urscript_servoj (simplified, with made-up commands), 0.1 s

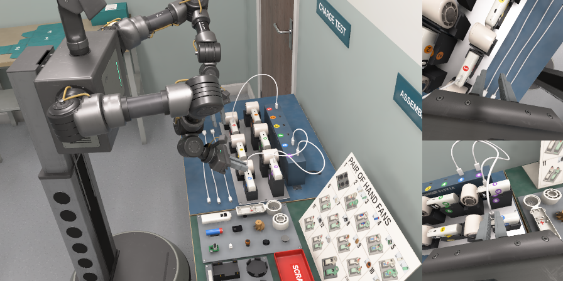R joints 96 -7 -140 116 -74 -66 39, 547 -79 103, 83 13 -55, 15 -99 0, 10. L joints 102 37 -124 122 -49 -11 -75, 457 211 99, 12 -20 -97, -90 -44 -2, 28. Torso joints 744. Base. Camera 547 -1313 1105, -7 81 -58, 100 3 -8
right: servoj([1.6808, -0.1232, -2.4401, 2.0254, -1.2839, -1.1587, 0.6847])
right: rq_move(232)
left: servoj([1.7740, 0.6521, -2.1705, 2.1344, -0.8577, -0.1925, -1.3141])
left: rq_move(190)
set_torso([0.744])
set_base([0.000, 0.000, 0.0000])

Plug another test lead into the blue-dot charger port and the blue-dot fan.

right: servoj([1.6646, -0.0961, -2.4319, 1.9971, -1.2127, -1.1715, 0.5837])
right: rq_move(255)
left: servoj([1.7658, 0.6498, -2.1726, 2.1292, -0.8536, -0.1982, -1.3181])
set_torso([0.748])
